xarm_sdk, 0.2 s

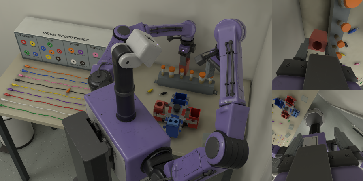R 333 -131 560, 0 0 -100, 0 -100 0, 94. L 612 400 132, 3 3 -100, -84 -54 -4, 50. Base. Camera -307 -727 1414, 33 60 -72, 87 -50 -2
right.set_servo_cartesian([332.9, -131.2, 559.9, -180.0, 0.0, 0.1])
right.set_gripper_position(850)
left.set_servo_cartesian([612.0, 399.8, 131.9, -177.8, 0.3, -57.0])
left.set_gripper_position(456)
base.move(0.0, 0.0, 0.0)

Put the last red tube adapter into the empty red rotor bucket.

right.set_servo_cartesian([333.1, -131.1, 559.9, -180.0, 0.0, 0.0])
left.set_servo_cartesian([606.7, 396.4, 138.6, -179.9, 0.2, -56.9])
left.set_gripper_position(360)
base.move(-0.1, 0.0, 0.0)
